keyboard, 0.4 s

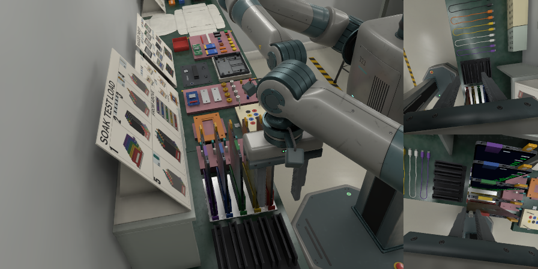R 127 620 651, -9 100 -1, -14 0 99, 26. L 98 540 414, 0 100 0, -99 0 -14, 60. Camera 893, -7 65 75, 99 11 0

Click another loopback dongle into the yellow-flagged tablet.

R> d1 r14
